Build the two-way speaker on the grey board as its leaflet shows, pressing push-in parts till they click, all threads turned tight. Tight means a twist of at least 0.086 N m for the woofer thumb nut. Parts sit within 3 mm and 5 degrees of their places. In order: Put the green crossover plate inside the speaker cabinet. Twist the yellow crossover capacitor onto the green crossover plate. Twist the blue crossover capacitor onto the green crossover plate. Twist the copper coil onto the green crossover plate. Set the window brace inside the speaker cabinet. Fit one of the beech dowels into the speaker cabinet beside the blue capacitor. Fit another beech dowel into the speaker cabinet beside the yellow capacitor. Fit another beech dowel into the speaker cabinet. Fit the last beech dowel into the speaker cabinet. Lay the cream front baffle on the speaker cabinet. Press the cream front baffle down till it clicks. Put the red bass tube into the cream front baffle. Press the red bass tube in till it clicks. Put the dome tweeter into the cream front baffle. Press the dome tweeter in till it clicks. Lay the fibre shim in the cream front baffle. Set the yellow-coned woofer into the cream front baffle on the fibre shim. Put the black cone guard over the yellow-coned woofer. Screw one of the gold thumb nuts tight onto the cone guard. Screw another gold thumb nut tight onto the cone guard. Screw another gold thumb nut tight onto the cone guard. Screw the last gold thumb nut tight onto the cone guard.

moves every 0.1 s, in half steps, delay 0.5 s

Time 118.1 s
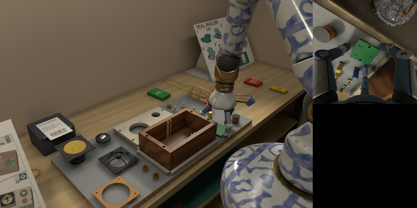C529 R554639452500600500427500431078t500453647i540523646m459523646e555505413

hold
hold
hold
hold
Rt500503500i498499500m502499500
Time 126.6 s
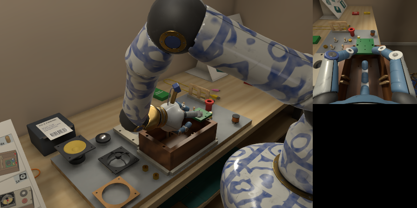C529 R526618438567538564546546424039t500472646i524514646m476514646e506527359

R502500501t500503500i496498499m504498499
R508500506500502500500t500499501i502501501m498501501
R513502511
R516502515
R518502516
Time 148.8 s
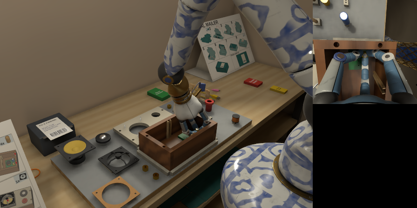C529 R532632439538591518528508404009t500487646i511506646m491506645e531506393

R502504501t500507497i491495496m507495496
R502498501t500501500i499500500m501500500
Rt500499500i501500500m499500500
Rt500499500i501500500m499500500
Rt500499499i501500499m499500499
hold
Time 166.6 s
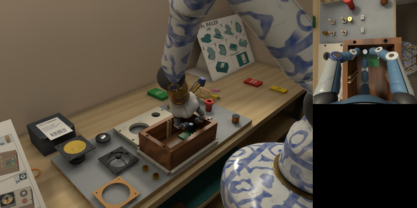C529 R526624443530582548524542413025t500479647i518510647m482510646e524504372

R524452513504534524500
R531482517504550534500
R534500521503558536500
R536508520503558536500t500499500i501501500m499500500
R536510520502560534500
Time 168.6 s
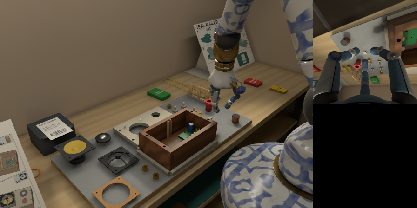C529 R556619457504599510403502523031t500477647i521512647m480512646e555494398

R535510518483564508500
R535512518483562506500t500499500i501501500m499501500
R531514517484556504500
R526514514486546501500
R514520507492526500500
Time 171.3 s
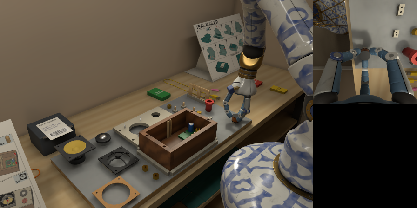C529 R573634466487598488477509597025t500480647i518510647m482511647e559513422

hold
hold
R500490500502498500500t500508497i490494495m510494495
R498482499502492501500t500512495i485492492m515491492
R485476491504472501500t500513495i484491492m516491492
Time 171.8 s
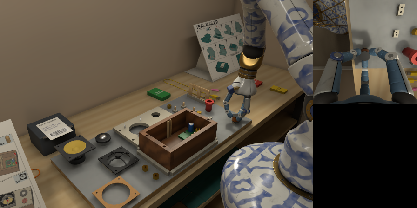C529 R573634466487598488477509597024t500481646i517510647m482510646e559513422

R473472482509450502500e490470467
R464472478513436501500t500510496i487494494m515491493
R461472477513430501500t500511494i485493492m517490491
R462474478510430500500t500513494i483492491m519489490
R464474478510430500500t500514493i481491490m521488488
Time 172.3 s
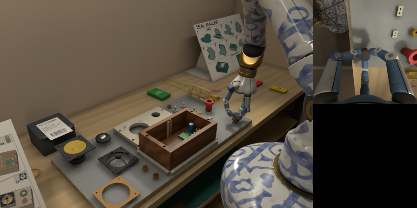C529 R572632465487599489472507596022t500482646i516509646m483510646e559510420

R461474477510428500500
R461474477510428498500
R461474477507430496500i481492490
R461474477507430496500
R464474478507430496500
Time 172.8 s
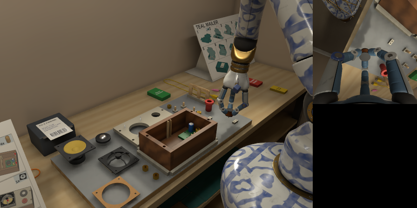C529 R563625460492599493426498567020t500483646i515508646m483510646e558502411

R463474476505430495500
R461474477505430495500
R461476477504430493500i480493490
R463476476502430493500e494488468
R462474478502432493500e497488470
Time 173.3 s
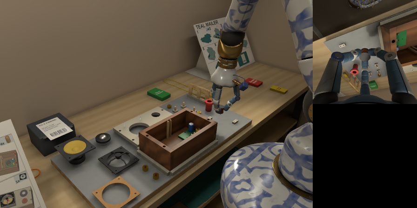C529 R552617453498600499400498497020t500483646i515508646m483510646e559494399

R461474477502430491500
R461474477501430489500
R464476478501430489500
R462476479500430490500
R463480476499432488500
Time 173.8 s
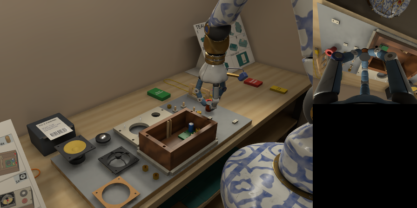C529 R542611447503600504424505435020t500483646i515508646m483510646e559490390

R463492476499432488500
R468526479498442490500
R476560485498456492500
R486580493499476496500i480494490m520488488
R497580497
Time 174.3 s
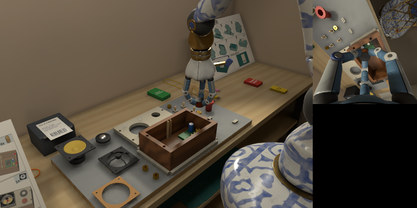C529 R531604441509599509483511402020t500483646i515508646m483510646e559487385

R502564500
R502544500
R502526500
R500516500t499511495i484495493m519490490
R500508500t499509496i486496494m517491491
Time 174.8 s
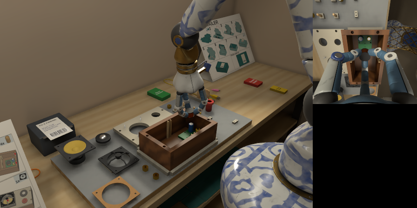C529 R525614437513598512524509403020t500483646i515509646m483510646e552491389

Rt499508496i487496494m516492491
Rt499508496m517491490
Rt499508496m518490490
R500500500
R500508500495500503500
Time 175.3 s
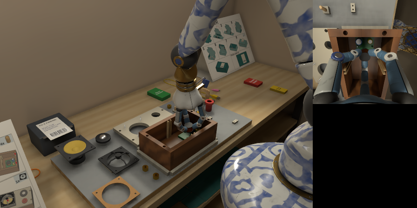C529 R525626437512598512524509403020t500483646i514509646m482510646e546497395

R500516500492500508500
R503516503494500508500
R502512501495500505500t499509496m519490489
R500506502i487496494m518491490
hold
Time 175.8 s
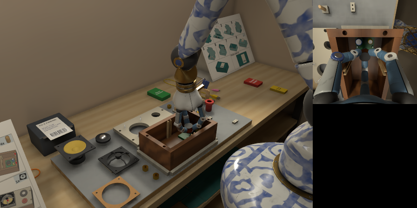C529 R525627437512598513523509403021t500483646i515509646m482510646e546497395

Rt499508497
hold
hold
R500502498
hold
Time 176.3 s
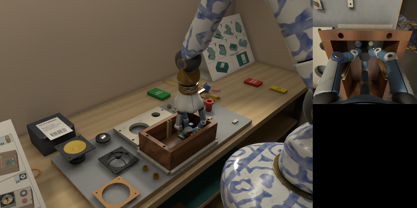C529 R525630438507599507523506403021t500483646i515509646m482510646e548499400

R502502500
R502502500
R500504500t499508496m519491489e491502498
hold
R500502500
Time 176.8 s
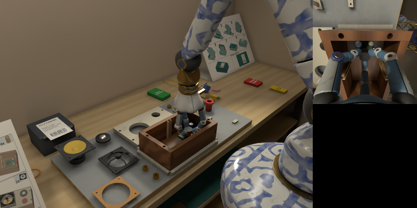C529 R525630437507599507523506403021t500483646i515509646m483510646e548499400

R502504500
R500504500
R500504500
hold
hold
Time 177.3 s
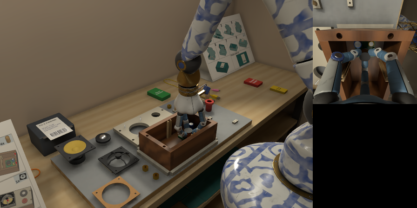C529 R525631437507599507523506403021t500483646i515509646m483510646e547499400

Rt499508497i487497495m517491491
hold
Rt499510496i484495493m520489489
Rt499512494i482494491m522488487
R500502500t499512494
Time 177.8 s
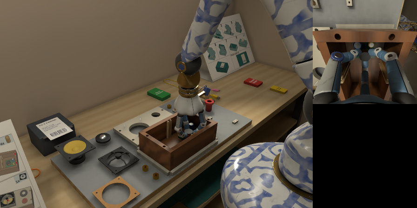C529 R525632437507599507523506403021t500482646i515509646m483510645e546500401

R500500500t499512495
Rt499513494i480493490m523487486
R500500500500498498500t499511495i482494491m522488487
R500502500t499511495
R500506500500500500500t499511495
R500508500t499513494i480493490m523487486
R500512500t499515493i478492488m525486484
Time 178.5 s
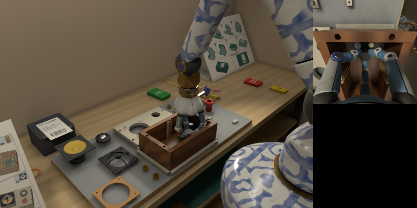C529 R525632437507599507523506403020t500483646i515509646m484510645e546500401

R500514500t499517491i476491486m527485482
Rt499518491i474490485m526486484
Rt500519489i475485483m524486485
hold
hold
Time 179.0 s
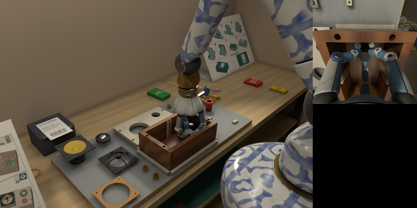C529 R525633437507599507524505403020t500483646i515509646m484510645e546500401

R500512500503502497500t500520489i473486482m526485484
R498512499510508491500t500521489
R498514499510508491500i473486481
R498516500
R500518502501502498500
R500520502
R500522502
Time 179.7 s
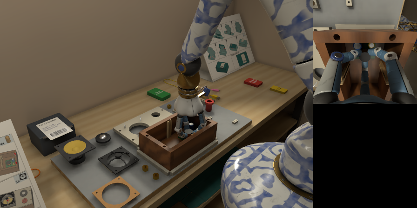C529 R525633437508599508523506403019t500483645i515508646m484509644e545500400

R502524501
hold
hold
R500512502t500516492i478489488m519488490
R500502500t500506498i492496497m507496498
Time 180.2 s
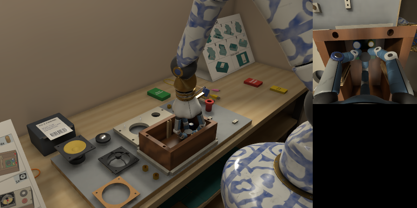C529 R525633437512598512519510402019t500483645i516507645m485510644e540501397

R500500500t500499500i500500499m501500500
Ri501500500m499500500
Rt500499499i501500499m499500499
hold
hold
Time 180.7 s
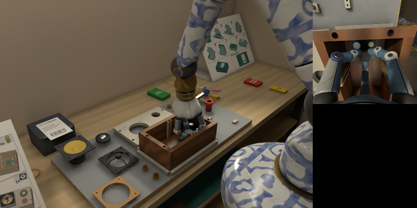C529 R525633437512599512519510402019t500483645i517507645m485510643e540501397

R500498500503500497500
R498496500507500494500t500500499i500500499m500501500
R498494499507500494500
R497490497505500495500
R497484497503500495500t500500501i499500500
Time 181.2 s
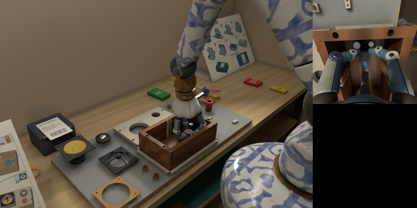C529 R525633437512598512519510402024t500480646i519508646m483510643e540501397

R497480497m501499500
R497476497
R495476497t500498501i501502501m499500502
R498484499t500497500i502503501m497500502
Rt500497500i502503501m497501502
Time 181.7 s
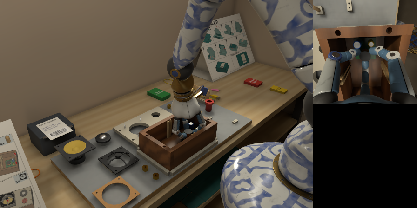C529 R525632437517597516519513403026t500479645i520508645m483512644e537501393

R500500500t500498500m497501501
Rm498501501
R500498498
R498486499
R496468499i500501500
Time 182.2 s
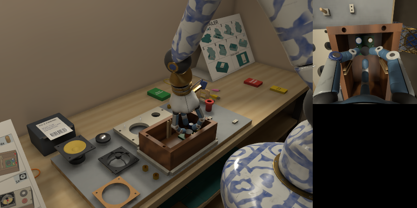C529 R524626436518597517520513403028t500477646i520510646m482511645e540498390

R499444504500502502500
R504430517500506502500
R514448550499520506500t500503499i495497498m505497498
R522478581499532511500t500501500i499500500m501499500e512508532
R524498597499536511500t500505499i494497498m506496498
R526504599499538511500t500500501i501501501m499500501
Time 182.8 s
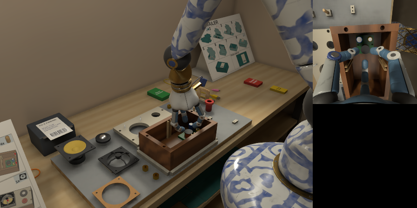C529 R523623436518597517520513403032t500476646i521511646m479512646e542496389

R528506596499538511500t500504499i495497499m505497499
R528506596499538511500t500499501i502501502m498501502
R526508599499538511500m498501501
R526508599499538511500i502501501m498501501
R526506597498538509500
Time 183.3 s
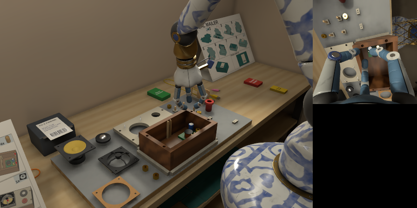C529 R528613454513598512494513401024t500479646i517510645m483510645e549496397

R527506594498538509500t500501500i499499500m501500500
R526506597498538509500
R525508595498536509500
R522508581498532507500
R518510564497526505500
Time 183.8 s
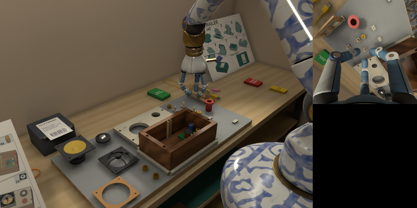C529 R535614481507600505458508410026t500479647i518511647m482510646e551509415

R511518538499516502500
R503522514
R500514502502500501500
hold
R500500500
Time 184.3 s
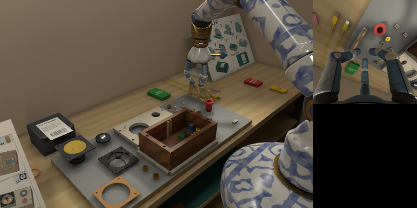C529 R542616505501600500430501429024t500480647i517510647m483510646e556528431

hold
hold
hold
R500514500
R500528498
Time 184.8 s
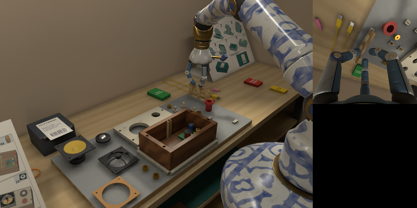C529 R543620508500600500427500432024t500480646i517510647m483510646e557531433

R501530498
R501522498
R500512500
hold
hold
Rt500503500i498499500m502499500
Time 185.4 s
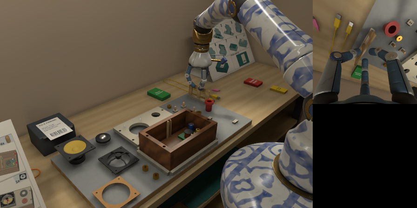C529 R543625508500600500427500432024t500480646i517510647m483510646e556533433

Rt500505500i496497500m504497500
Ri496497500
Rt500505500i495497500m504497500
Rt500505500i495498500m504498500
Rt500505500i495498500m504498500
Rt500499500i495497500m505497500
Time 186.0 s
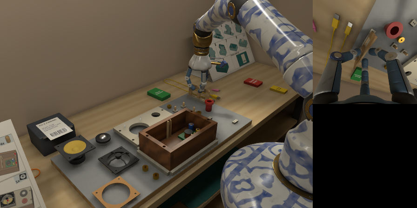C529 R543626508500600500427500432022t500481647i516509647m484510647e556533434

Rt500499500i495496500m505497500
Ri494496499m505496499
Rt500504498i497497497m503498498
Rt500508497i494496495m505496496
Rt500511495i491494493m509495494
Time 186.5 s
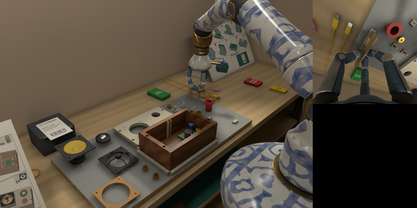C529 R543626508500600500427500432009t500487647i510507648m489507647e556533434

Rt500511495m509494494
Ri491493494
Rm509494494
hold
hold
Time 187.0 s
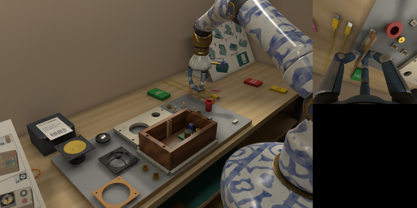C529 R543626508500600500427500432004t500487647i506505646m493505646e556533434

R500492498
R500480498
R500456500e495482489
R499434496
R491426473
R483430449
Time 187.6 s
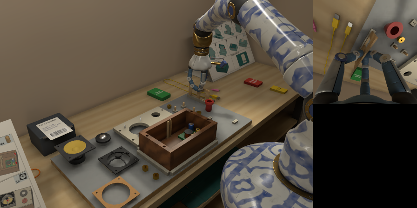C529 R543626508500600500427500432003t500488647i506505646m494505646e556533434

R475452422
R471474406
R469482398i492492494
R466484397
R467484399
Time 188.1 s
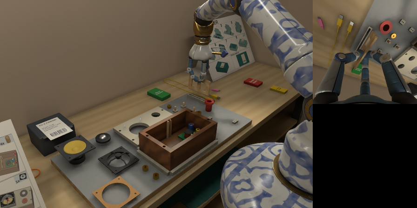C529 R542613506500600500427500432003t500488647i506505646m494505646e556525429

R467484399
R467484399
R467484399
R467484399e500466434
R467486399i493493495
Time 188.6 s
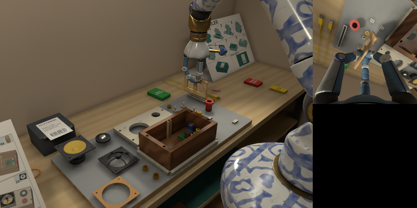C529 R533605478500600501427500432003t500488647i506505646m494505646e553501407

R467486399
R468488405
R475504424
R483520447
R489530474
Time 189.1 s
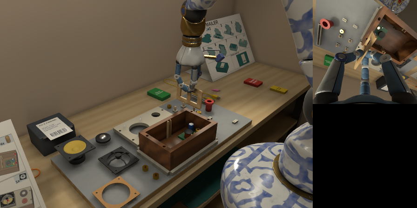C529 R525601453500600501427500432003t500488647i506505646m494505646e554492392

R496528493
R500516498
R500504500
hold
hold
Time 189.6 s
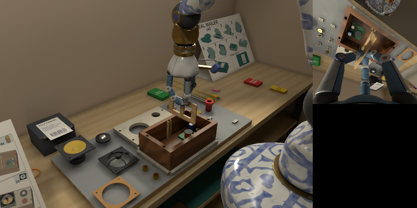C529 R517602430500600500427500432003t500488647i506505646m494505646e555487381

R500500500
R500504500501502498500
R500508502505504495500
R500508502503502495500
R502508500
R500506500
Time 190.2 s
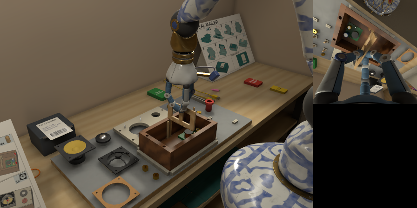C529 R517605429500600500427500432003t500488647i506505646m494505646e554488382

R500506500
R500508500
R500510500
R500506500t500511495i494493496
hold
